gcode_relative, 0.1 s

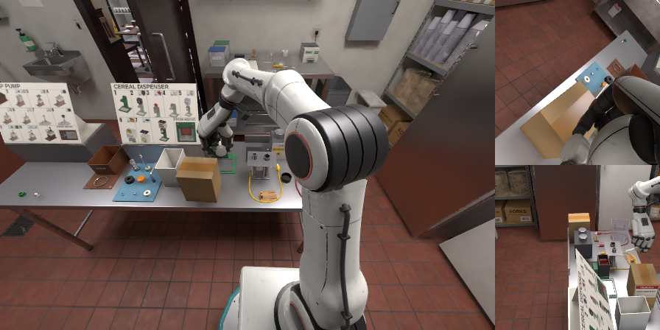R 563 287 282, 11 -15 -98, -23 96 -17, 21, tips 22 37 176, 22 96 178, 9 64 90, -15 60 79, -31 59 72. Base. Camera 21 160 778, 68 2 -73, 3 -100 0

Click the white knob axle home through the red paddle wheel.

G91 G1 X16.0 Y13.4 Z-9.8 A1.6 B1.1 C-3.4 S6.0
